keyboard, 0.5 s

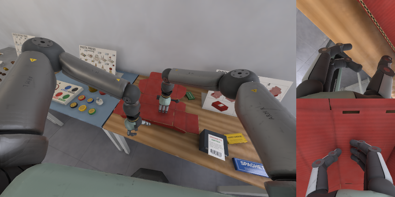R 116 621 453, 0 100 0, -21 0 -98, 22, tips 0 -20 145, 23 19 147, 0 20 147, -23 20 147. L -84 580 258, -6 100 -2, 92 6 40, 61, tips 0 100 129, 23 6 137, 0 22 97, -23 0 140. Base. Camera 642, 0 74 67, 100 0 0

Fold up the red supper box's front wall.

R> z4 index 0 -2 0 middle 0 -1 1 ring 0 -2 0 L> x2 thumb 0 -2 2
